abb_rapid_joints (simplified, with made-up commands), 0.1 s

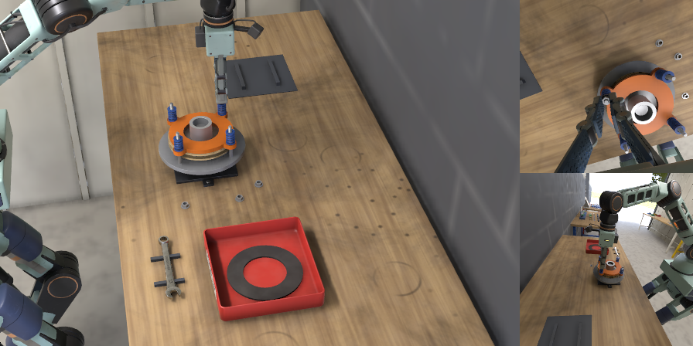R joints 29 45 58 80 -38 76 36, 584 57 146, 0 0 -100, -9 -100 0, 13. Torso joints 329. Base. Camera 363 -1563 1231, 15 76 -63, 98 -19 -1
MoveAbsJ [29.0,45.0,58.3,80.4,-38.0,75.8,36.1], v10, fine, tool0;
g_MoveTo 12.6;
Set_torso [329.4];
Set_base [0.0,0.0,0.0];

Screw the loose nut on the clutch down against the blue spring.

MoveAbsJ [26.5,42.3,52.5,80.6,-33.5,73.4,62.5], v300, fine, tool0;
g_MoveTo 7.8;
Set_base [0.1,-0.1,0.0];
